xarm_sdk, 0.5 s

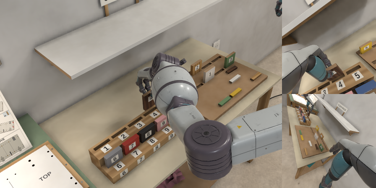R 507 -530 1081, 0 0 -100, 83 55 1, 119, tips 21 -14 152, 30 130 154, 6 130 155. L 794 294 961, 4 -3 -100, -99 12 -5, 10, tips 21 -43 153, 30 -73 155, 6 -74 154. Base. Camera 98 1066 1824, 53 -55 -64, -75 -66 -7
right.set_servo_cartesian([507.4, -530.4, 1081.4, 179.7, 0.0, 123.4])
right.set_gripper_position(850)
right.move_thumb(21.3, -13.6, 151.9)
right.move_index(29.9, 129.6, 153.6)
right.move_middle(5.8, 130.3, 154.5)
left.set_servo_cartesian([794.1, 293.7, 960.5, -177.2, -1.3, -96.8])
left.set_gripper_position(70)
left.move_thumb(21.0, -42.9, 153.0)
left.move_index(29.5, -72.6, 155.1)
left.move_middle(5.5, -73.6, 154.2)
base.move(0.0, 0.0, 0.0)

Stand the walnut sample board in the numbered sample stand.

right.set_servo_cartesian([507.6, -530.9, 1080.7, 179.7, 0.0, 123.4])
right.move_thumb(21.2, -13.5, 151.9)
right.move_index(30.0, 129.5, 153.6)
left.set_servo_cartesian([794.1, 297.5, 941.7, -177.2, -1.3, -96.4])
left.set_gripper_position(0)
left.move_thumb(23.2, -59.4, 147.5)
left.move_index(29.1, -60.4, 151.0)
left.move_middle(5.7, -68.8, 152.4)
